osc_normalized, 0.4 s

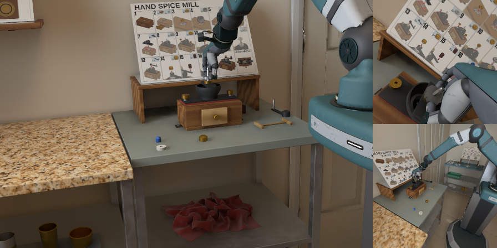R 174 -674 989, 11 0 -99, -1 -100 0, 20, tips 16 23 107, 17 70 107, 6 45 62. Base. Camera 605 750 1273, -23 -93 -28, -97 25 -5

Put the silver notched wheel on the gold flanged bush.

[0.003, -0.001, -0.022, 0.002, 0.015, 0.021, 0.90, 0.000, 0.000, 0.000, 0.000, 0.000, 0.000, 0.000, 0.000, 0.000, 0.000, 0.000, 0.000]
